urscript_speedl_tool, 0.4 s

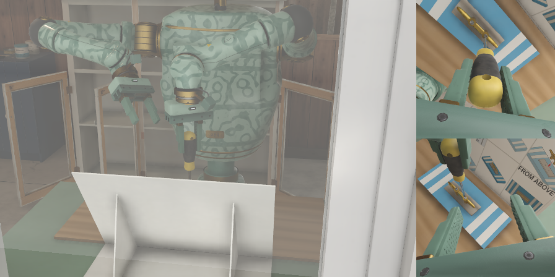R -163 390 1237, 43 65 -62, -70 -20 -69, 60. L -47 443 1171, 0 100 0, -92 0 -38, 33. Base. Camera 681, 0 34 94, 100 0 0

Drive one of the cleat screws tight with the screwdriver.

speedl(in_tool([0.000, 0.000, 0.000, 0.00, 0.00, 0.00]), a=5) # right
rq_move(116) # right
speedl(in_tool([0.003, 0.001, 0.000, 0.00, -0.01, -0.82]), a=5) # left
rq_move(202) # left
set_base([0.000, 0.000, 0.000])
